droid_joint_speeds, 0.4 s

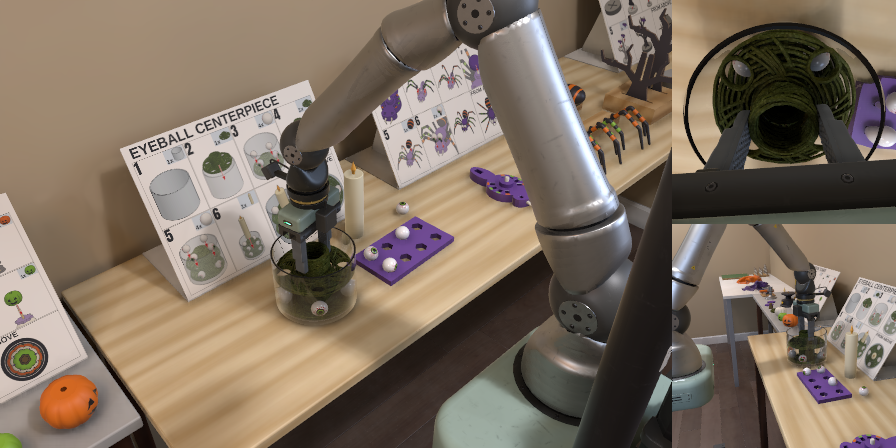R joints -6 25 11 114 -8 42 8, 484 119 100, 0 -1 -100, 24 -97 1, 54. Torso joints 509. Base. Camera -196 608 788, 63 -50 -60, -64 -76 -4

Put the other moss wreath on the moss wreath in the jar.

[-0.01, 0.04, -0.01, 0.01, -0.01, -0.04, 0.01, 0.41, 0.000, 0.000, 0.000, 0.000]
